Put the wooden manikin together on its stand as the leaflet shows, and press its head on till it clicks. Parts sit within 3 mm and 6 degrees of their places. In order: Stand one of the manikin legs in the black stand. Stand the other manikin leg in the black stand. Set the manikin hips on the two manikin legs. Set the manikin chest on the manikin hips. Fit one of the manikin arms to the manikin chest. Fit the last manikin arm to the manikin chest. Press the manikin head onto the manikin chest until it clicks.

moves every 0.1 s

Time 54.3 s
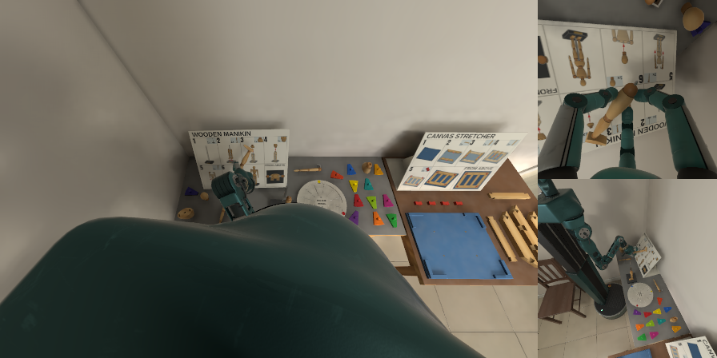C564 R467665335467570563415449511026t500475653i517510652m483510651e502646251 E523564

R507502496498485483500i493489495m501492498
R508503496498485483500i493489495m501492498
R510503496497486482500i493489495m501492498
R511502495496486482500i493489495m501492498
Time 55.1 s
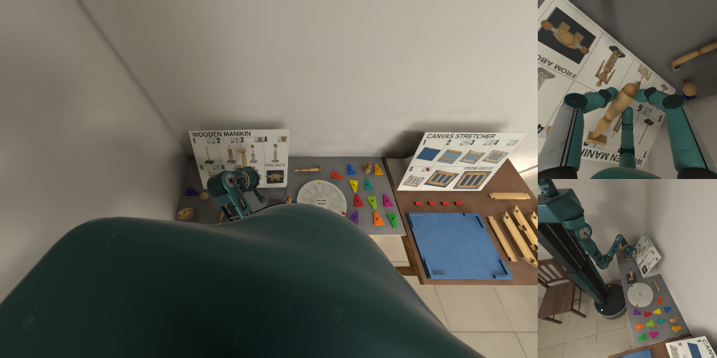C564 R477667331485589544403496477026t500475653i517510651m483510651e501645253 E523564

R515498494494489482500i493489495m501492498
R516498494494490483500i493489495m501492498
R517498493493490483500i493489495m501492498
R517496493492491482500i493489495m501492498
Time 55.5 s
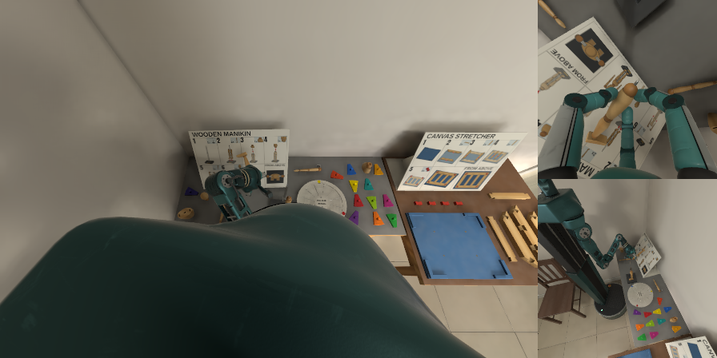C564 R484666328503594534409516462026t500475653i517510651m483510651e500645253 E523564

R517495493492492482500i493489495m501492498
R517495493491492483500i493489495m501492498
R517495492491492483500i493489495m501492498
R517494492490493483500i493489495m501492498
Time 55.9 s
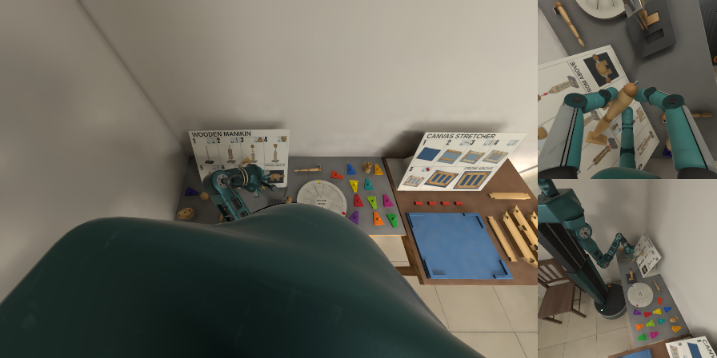C564 R491664325520595524419530450026t500475653i517510651m483510651e499645254 E523564

R516495492489494483500i493489495m501492498
R514496493488494483500i493489495m501492498
R512498493488494483500i493489495m501492498
R509500493487494484500t501515494i493489496m501492498
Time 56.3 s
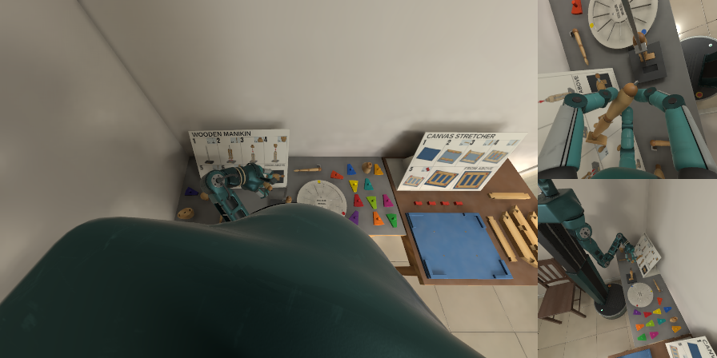C564 R498662321544589510434540436026t500475653i517510652m483510651e498645256 E523564

R508502493486494484500t501515494i493489496m501492498
R506504494485495484500i493489495m501492498
R504505494484495484500t501515494i493489495m501492498
R502506494484495484500t501515494i493489495m501492498
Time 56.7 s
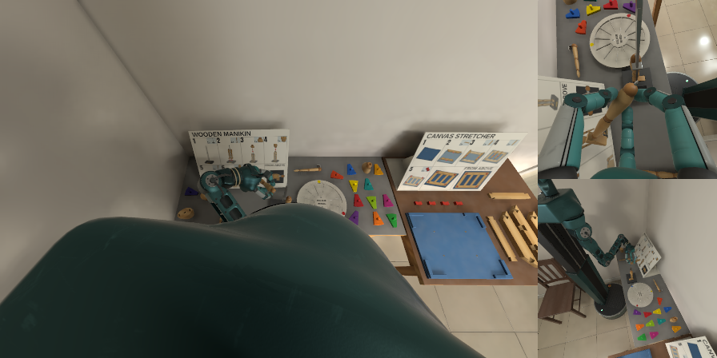C564 R501663318564577495449537422026t500475653i517510652m483510651e495644258 E523564

R501507494484495485500t501515494i493489495m501492498
R500507495484495485500t501515494i493489495m501492498
R499507495484495485500t501515494i493489495m501492498
R499507495484495485500t501515494i493489495m501492498
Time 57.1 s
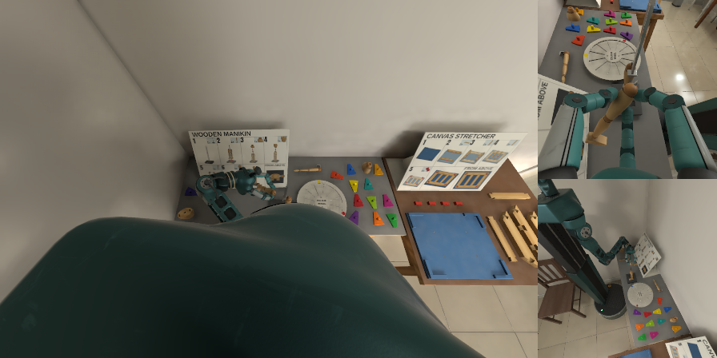C564 R502666315580558484463528412026t500475653i517510652m483510651e493644260 E523564

R499506494483496485500t501515494i493489495m501492498
R498505495483496484500t501515494i493489495m501492498
R498504495484496484500t501515494i493489495m501492498
R498503495484495485500t501515494i493489495m501492498
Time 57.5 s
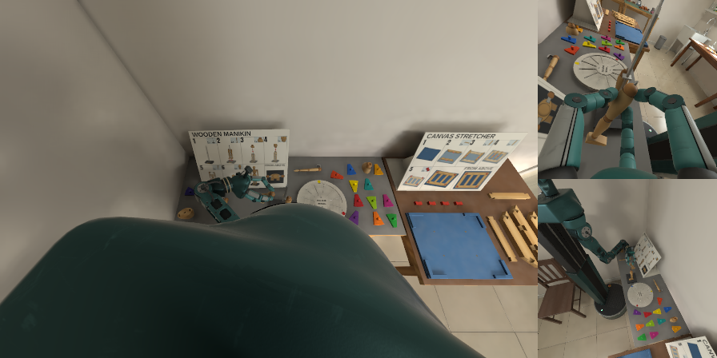C564 R501667313592533478473513405026t500475653i517510652m483510651e490643262 E523564

R499502495484496485500t501515494i493489495m501492498
R500502496484496485500t501515494i493489495m501492498
R502502496485496485500t501515494i493489495m501492498
R502502497489497488500t501515494i493489495m501492498
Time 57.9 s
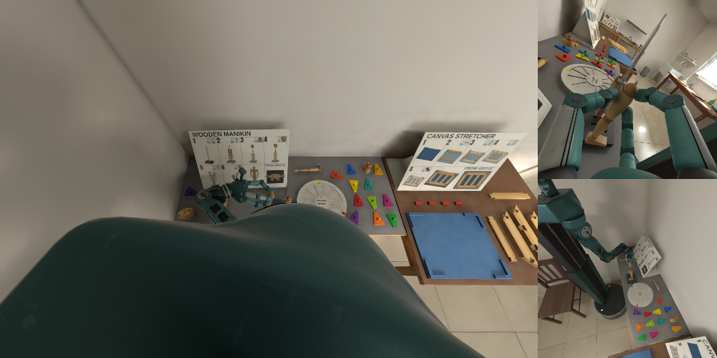C564 R502667311598507479480496402026t500475653i517510652m483510651e487642263 E523564

Rt501515494i493489495m501492498
Rt501515494i493489495m501492498
Rt501515494i493489495m501492498
Rt501515494i493489495m501492498
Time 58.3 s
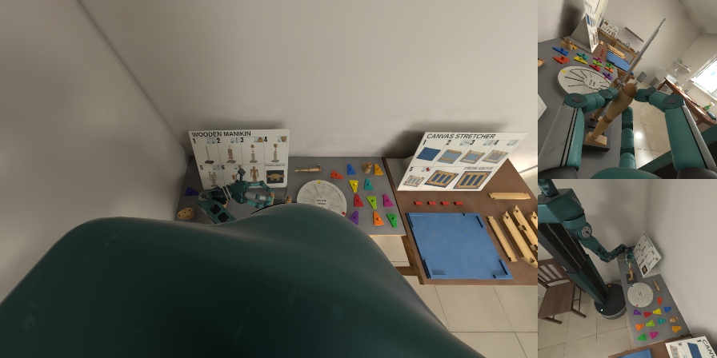C564 R502667311598505480480495402026t500475653i517510652m483510651e487642263 E523564

R506503500499500499500t501515494i493489495m501492498
R515507499498500498500t501515494i493489495m501492498
R520510498498499498500t501515494i493489495m501492498
R518509498t501515494i493489495m501492498
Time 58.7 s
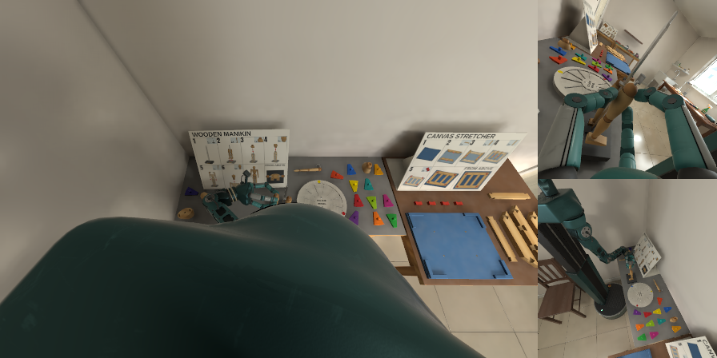C564 R507670311598502480481493402026t500475653i517510652m483510651e489643261 E523564

R512506499t501515494i493489495m501492498
R506503500500500500500t501515494i493489495m501492498
Rt501515494i493489495m501492498
Rt501515494i493489495m501492498
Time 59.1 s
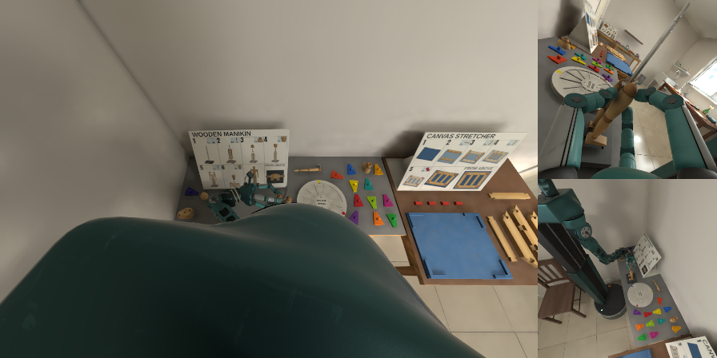C564 R510671311598502480481493402026t500475653i517510652m483510651e491643260 E523564

R500500500t501515494i493489495m501492498
Rt501515494i493489495m501492498
Rt501515494i493489495m501492499
Rt501515494i493489495m501492499
Rt501515494i493489495m501492498
R500501500t501515494i493489495m501492498
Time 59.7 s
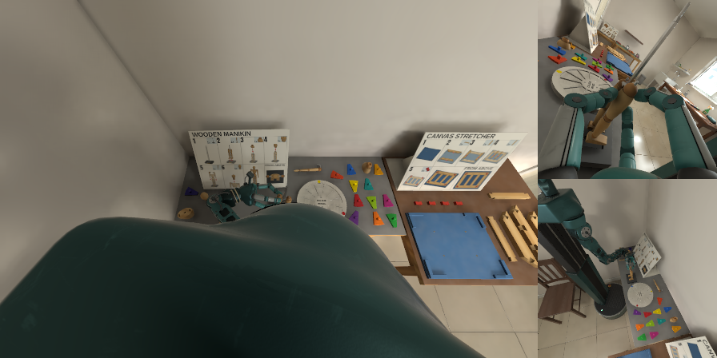C564 R510671311598502480481493402026t500475653i517510652m483510651e491643260 E523564

R501503500500501500500t501515494i493489495m501492498
R501504500t501515494i493489495m501492498
R500503500t501515494i493489495m501492498
Rt501515494i493489495m501492498
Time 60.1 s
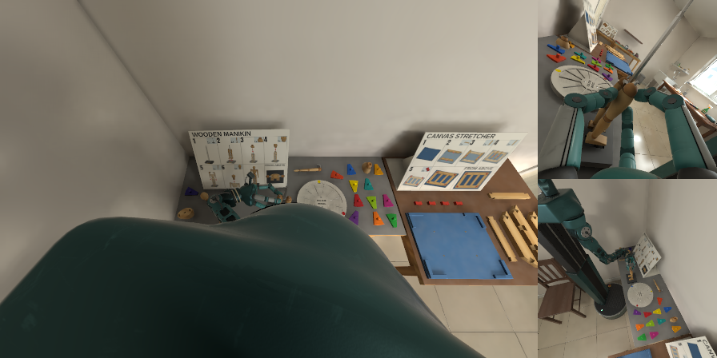C564 R510673311598502480480493402026t500475653i517510652m483510651e491643261 E523564

Rt501515494i493489495m501492498
R500500500t501515494i493489495m501492498
Rt501515494i493489495m501492498
Rt501515494i493489495m501492498
Rt501515494i493489495m501492498
Rt501515494i493489495m501492498
R500501500t501515494i493489495m501492498
R500502501t501515494i493489495m501492498
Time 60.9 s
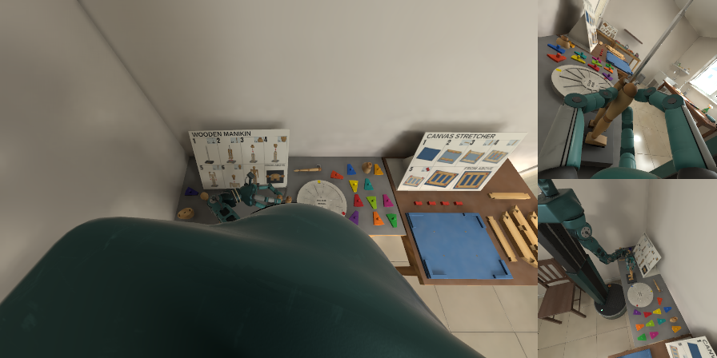C564 R510673311598502480480493402026t500475653i517510652m483510651e491643261 E523564

R500502501t501515494i493489495m501492498
R500502501t501515494i493489495m501492498
R500502500t501515494i493489495m501492498
R500502500t501515494i493489495m501492498
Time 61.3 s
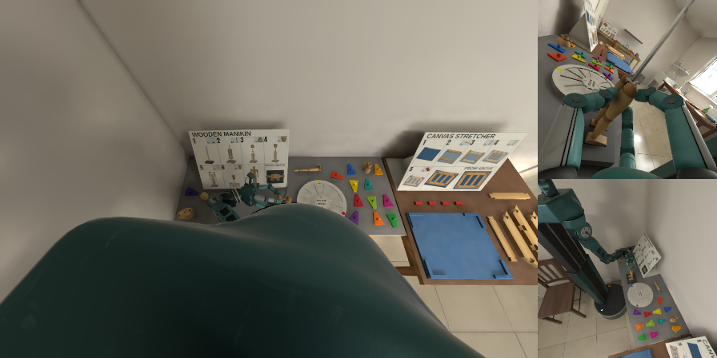C564 R510674311598502480480493402026t500475653i517510652m483510651e490643262 E523564

R500502500t501515494i493489495m501492498
Rt501515494i493489495m501492498
Rt501515494i493489495m501492498
Rt501515494i493489495m501492498
Rt501515494i493489495m501492498
Rt501515494i493489495m501492498
Rt501515494i493489495m501492498
R500501499t501515494i493489495m501492498
R500503499t501515494i493489495m501492498
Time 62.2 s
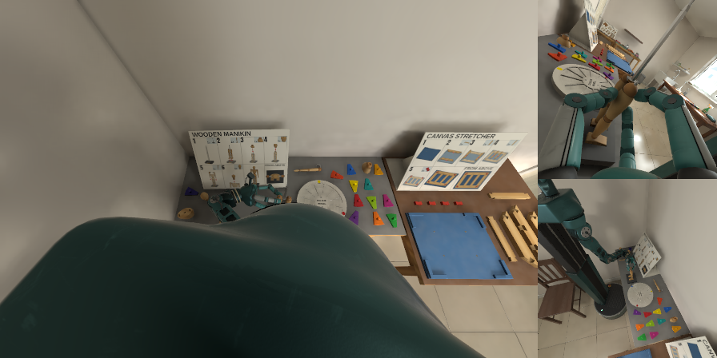C564 R510674311598502480480493402026t500475653i517510652m483510651e490642262 E523564

R500503500t501515494i493489495m501492498
Rt501515494i493489495m501492498
R500501500t501515494i493489495m501492498
Rt501515494i492489495m501492498
Rt501515494i492489495m501492498
Rt501515494i492489495m501492499
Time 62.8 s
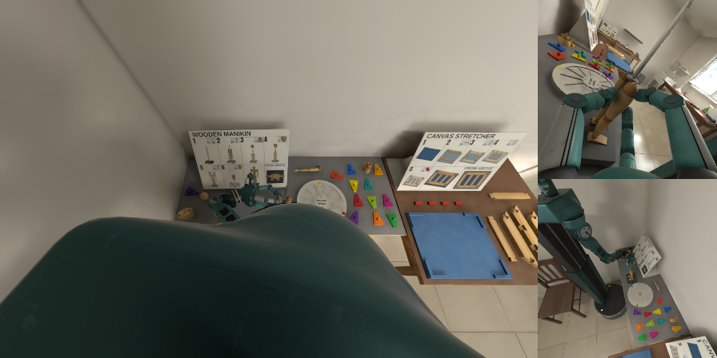C564 R510675311598502480480493402026t500475653i517510652m483510651e489642263 E523564

Rt501515494i492489495m501492499
Rt500508497i496494497m500496499
Rt500499500i499500500m500500499
Ri501500500m499501500
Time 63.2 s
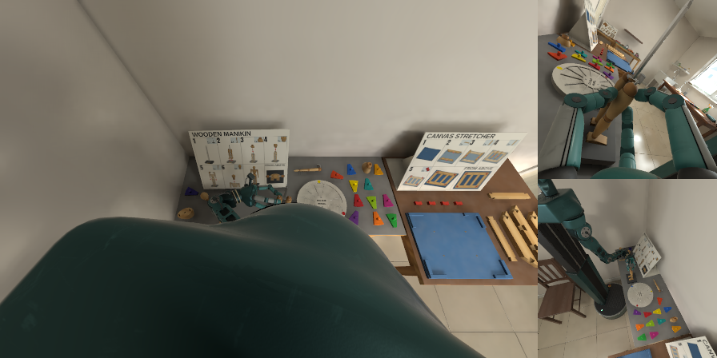C564 R510675311598502480480493402027t500474653i517510652m483510651e489642263 E523564

Rt500499500i501501500m498501500
Rt500499499i502501499m498501500
Rt500498500i502501500m497502500
Rt500492499i510506500m491505501
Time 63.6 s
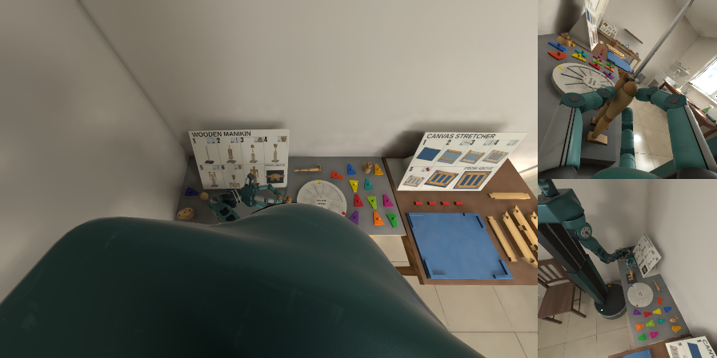C564 R510675311598502480480493402032t500472653i519511652m481511651e489642262 E523564

Rt500492499i511506500m490506501
Rt500495499i509505500
Rt500499500m495503501
R496500501
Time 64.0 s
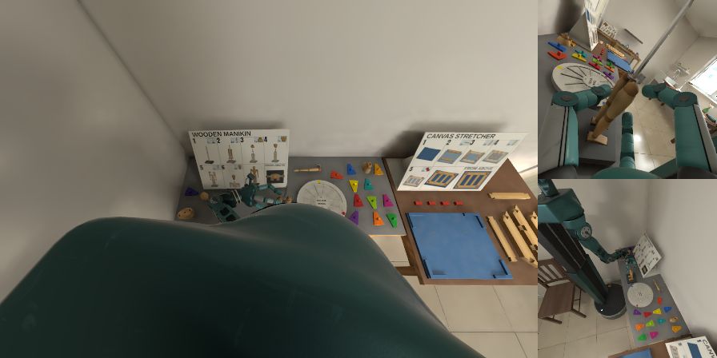C564 R510675311598502480480493402051t500465652i529517652m472516652e489642262 E523564

R488500503
R478499505
R469499507
R466498509501501501500
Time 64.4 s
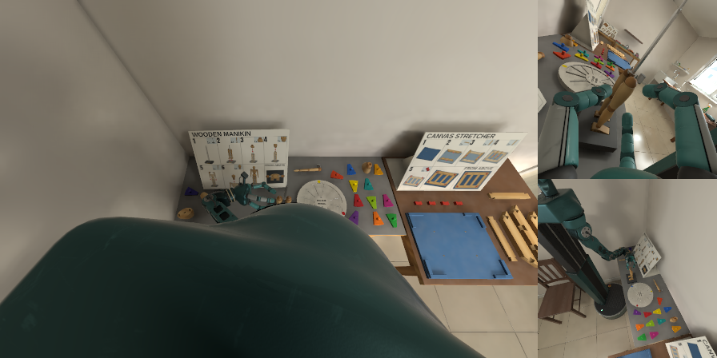C564 R502675313598502480480493402052t500465652i530517652m471517653e482639268 E523564

R468497512502502502500
R476494515503504504500t500502500i498499500m503498499
R487489520504507506500t500505499i494496499m507496498
R497485523505509507500t500501500i499499500m502499500
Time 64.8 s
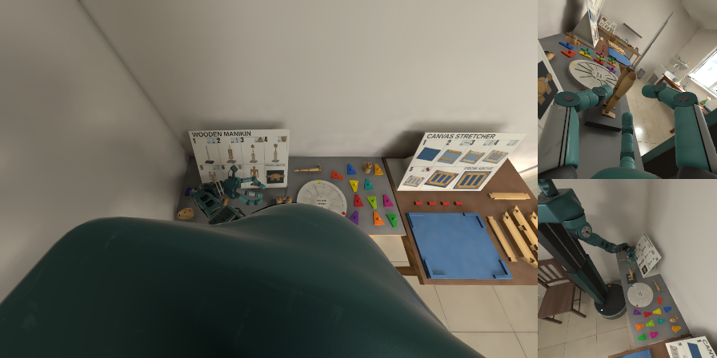C564 R492673319596507475475496403048t500467652i528516652m473516652e471631278 E523564

R504482526506509508500m498501500
R509481526507509508500i503502501m496502501
R512480525508509508500
R514479524508509508500
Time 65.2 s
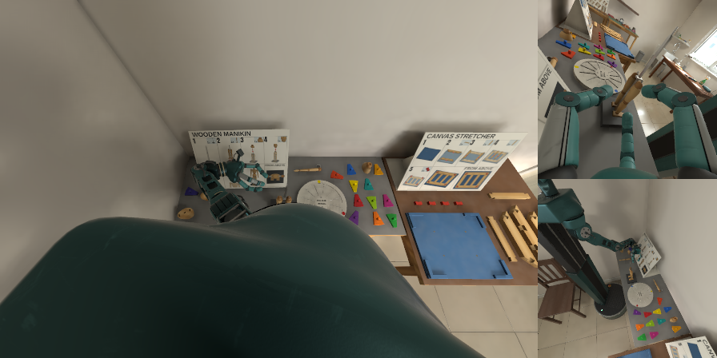C564 R494667328592519464464501407049t500467652i528516652m472516652e473627286 E523564

R515479523508509507500
R517478521507509506500
R519477520508508506500
R520477519508508505500
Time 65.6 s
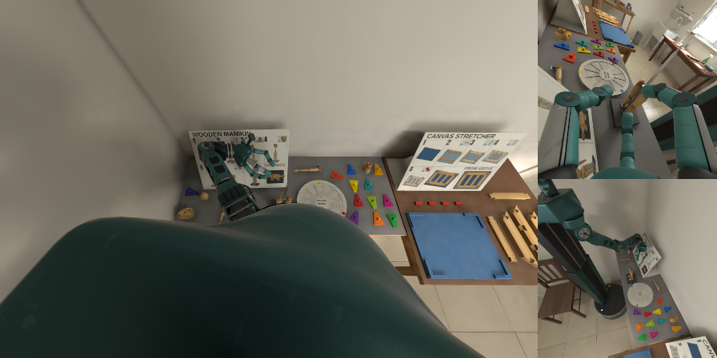C564 R501657338582534455450507414050t500467652i529517653m471517652e478625292 E523564

R521477518508508505500
R523477516508508505500
R524477514508508505500
R525476512508508504500
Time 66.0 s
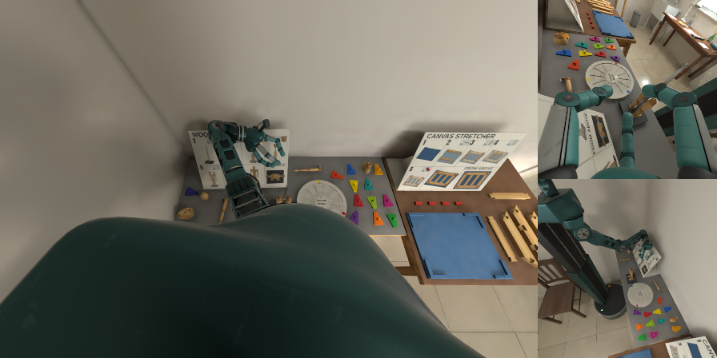C564 R510648344574546450439513422050t500467652i529517653m471517652e483623298 E523564

R526476511508508504500
R527477509508508503500
R527477508508507503500
R528477506509507504500
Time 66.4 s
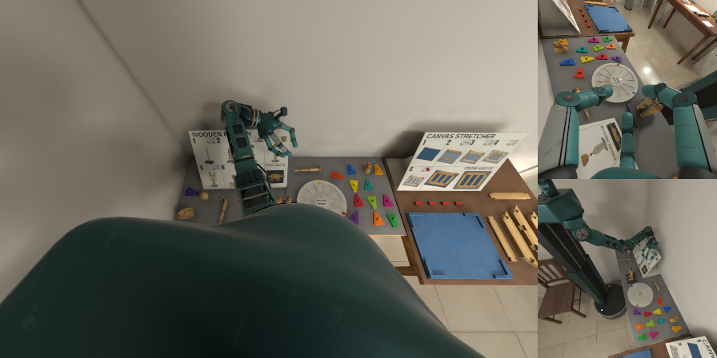C564 R521638348565556448430518431050t500467652i529517653m471517652e489620303 E523564

R529478504509507504500
R530480503508507504500
R531482502508507505500
R532485502508506507500
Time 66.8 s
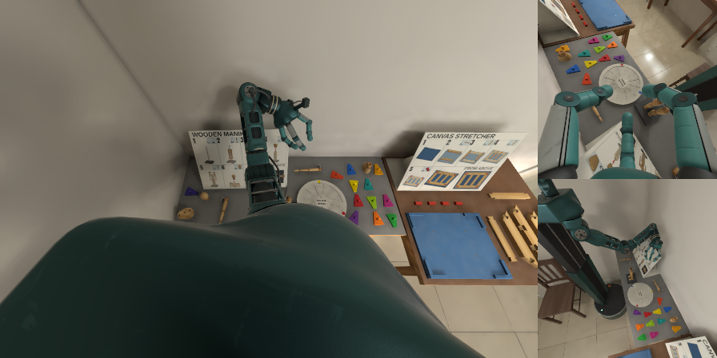C564 R533630350555567450422521441050t500467652i529517653m471517652e497618307 E523564

R533488502509506508500
R533491502509505509500
R533494502509503511500
R532496501509502512500
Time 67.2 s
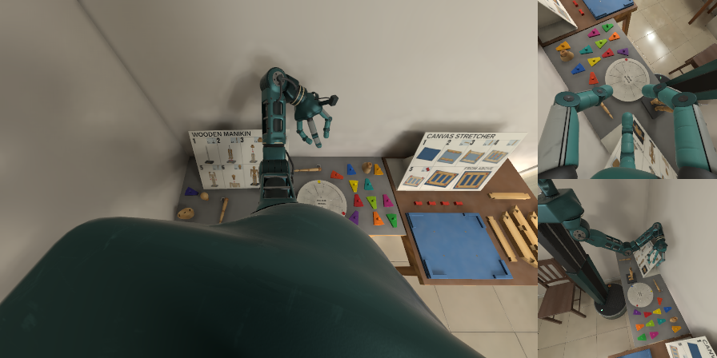C564 R546627351542579456415516449050t500467652i529517653m471517652e507616310 E523564

R532496501509502512500
R532496502510501511500
R531495501511500511500
R531494500512500511500
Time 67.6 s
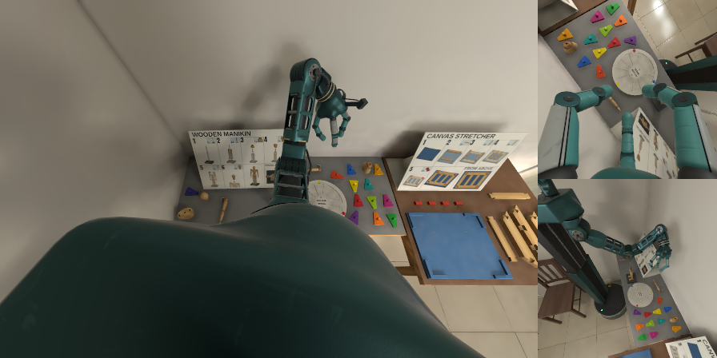C564 R559625352527591467412509453050t500467652i529517653m471517652e518614310 E523564

R531492499512499510500
R531490498512499509500
R531488496512499508500
R530486495512498507500
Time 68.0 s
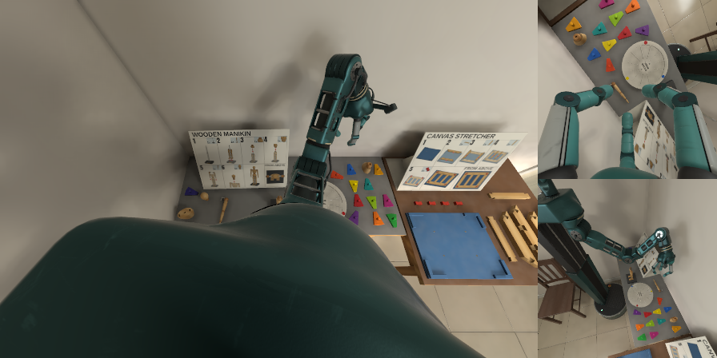C564 R571621351514598484412505453050t500467652i529517653m471517652e531612308 E523564

R528485494512498505500
R521487495510499503500
R511494497505499502500
hold
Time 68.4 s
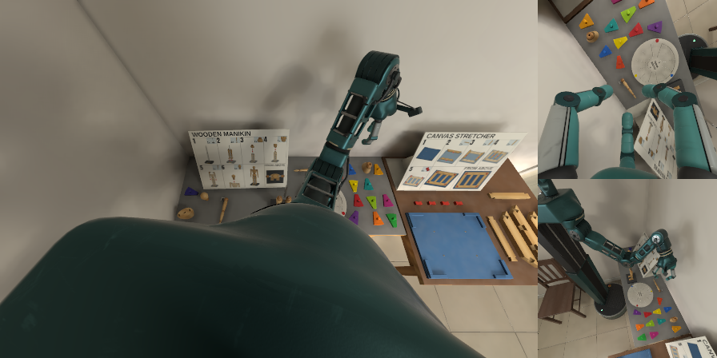C564 R580617350509600497413506451050t500467652i529517653m471517652e539611306 E523564

R499500500500500500500
hold
hold
B503500495
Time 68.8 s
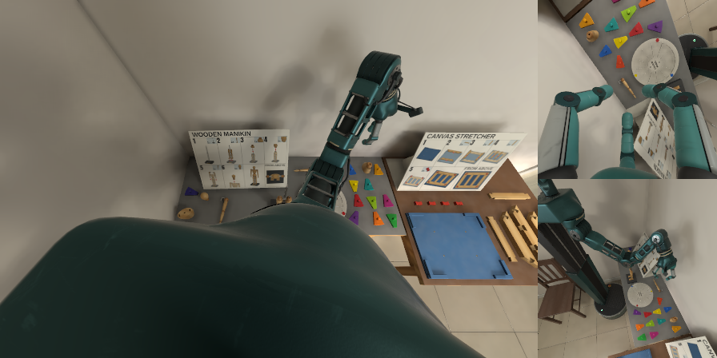C564 R580617350509600497413506451050t500467652i529517653m471517652e539611305 E523564

B510500482
B520499463
R503502502 B528499446
B533498436
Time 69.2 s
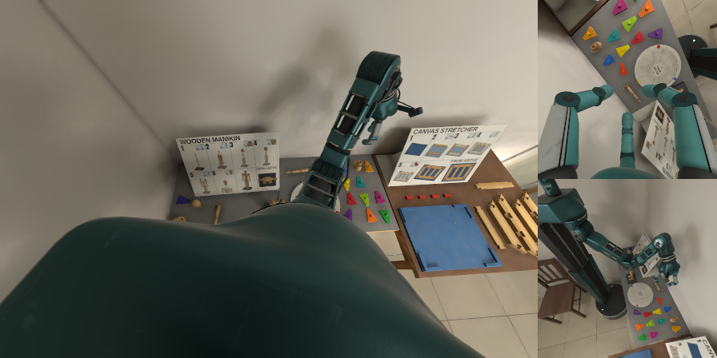C564 R580616350509600497413507451050t500467652i529517653m471517652e540611306 E523564

R504502502 B534498436
B531498442
B523499456
B512499475
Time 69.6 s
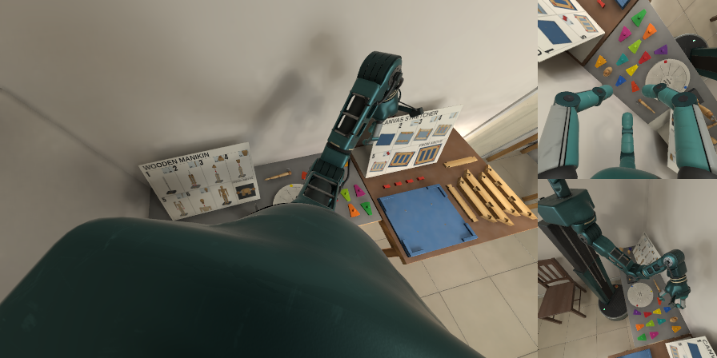C564 R580617349508600497413506451050t500467652i529517653m471517652e538610304 E523564

R496498498
hold
hold
hold
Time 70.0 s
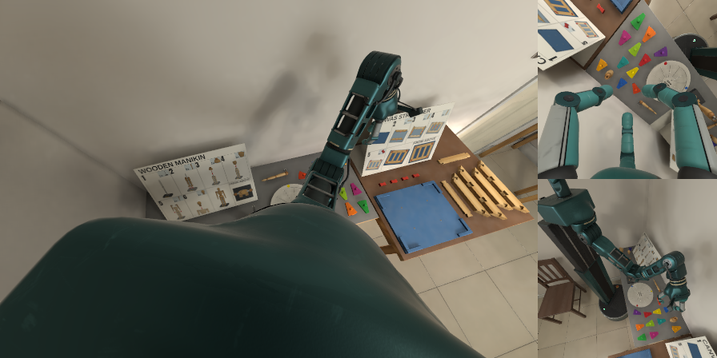C564 R580617350509600497413506451050t500467652i529517653m471517652e540611306 E523564

hold
hold
hold
hold
